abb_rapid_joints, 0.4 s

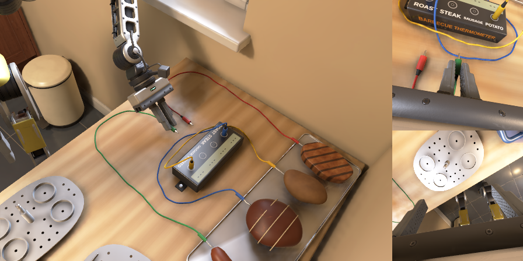R joints 105 -4 -87 63 -77 98 -112, 459 76 210, 0 0 -100, 0 -100 0, 110. L joints 47 102 -79 120 23 -32 -95, 405 490 36, 71 21 -68, 33 -94 5, 10. Torso joints 384. Base. Camera 885 253 718, -50 34 -80, 49 87 6
T_ROB_R: MoveAbsJ [104.9,-4.2,-87.4,62.7,-77.4,98.0,-111.9], vmax, fine, tool0;
T_ROB_R: g_MoveTo 110.0;
T_ROB_L: MoveAbsJ [46.7,101.7,-78.5,119.8,22.8,-32.3,-94.7], vmax, fine, tool0;
T_ROB_L: g_MoveTo 10.3;
Set_torso [383.6];
Set_base [0.0,0.0,0.0];

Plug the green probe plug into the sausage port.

T_ROB_L: MoveAbsJ [55.7,99.5,-77.8,114.2,45.1,-32.5,-75.9], vmax, fine, tool0;
T_ROB_L: g_MoveTo 0.2;
Set_base [0.1,0.0,0.0];
